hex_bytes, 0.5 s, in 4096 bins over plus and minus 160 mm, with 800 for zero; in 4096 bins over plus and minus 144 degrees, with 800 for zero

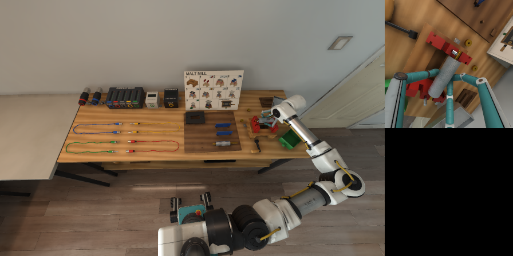R 492 855 525, 0 95 31, -3 -31 95, 17, tips 0 -31 199, 4 6 199, -4 6 199. Base. Camera 979, -1 88 47, 100 1 0

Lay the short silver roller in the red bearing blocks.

8017D1891800800800D89800800800800800800800800800800800800
